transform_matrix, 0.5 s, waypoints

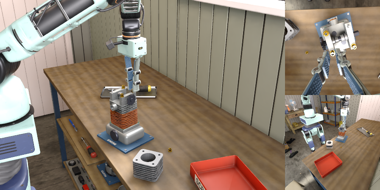R 466 207 230, 0 1 -100, -31 95 1, 17. Base. Camera 97 -823 680, 33 85 -41, 93 -38 -3
matrix: -0.949 -0.314 0.000 0.466 -0.314 0.949 0.010 0.207 -0.003 0.010 -1.000 0.230; gripper: 0.017
base: 0.000 0.000 0.000

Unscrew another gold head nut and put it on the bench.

matrix: -0.892 0.452 -0.001 0.466 0.452 0.892 0.009 0.208 0.005 0.008 -1.000 0.230
